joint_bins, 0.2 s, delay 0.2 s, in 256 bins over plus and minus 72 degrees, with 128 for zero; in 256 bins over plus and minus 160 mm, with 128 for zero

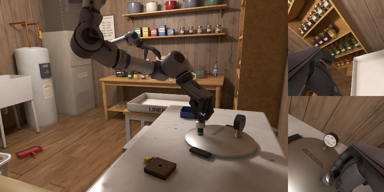R joints -23 21 96 -18 -59 79, 307 -479 951, 0 0 -100, 50 -87 0, 12, tips 15 31 124, 21 58 126, 5 59 125, -11 40 63, -27 38 57. L joints -6 19 115 22 -58 -7, 487 327 1105, 22 1 -98, -95 24 -21, 96, tips 15 12 123, 26 -105 124, 5 -106 125, -16 -106 122, -40 -102 103. Torso joints 715. Base. Camera -149 -1054 1210, 36 90 -24, 92 -38 -3

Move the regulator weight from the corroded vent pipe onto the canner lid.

128 124 132 124 112 143 0 128 128 128 128 128 128 128 128 128 128 128 127 128 128 127 128 128 128 128 128 128 255 128 128 128 128 128 128 128 128 128 128 128 128 128 128 128 128 128 128 128
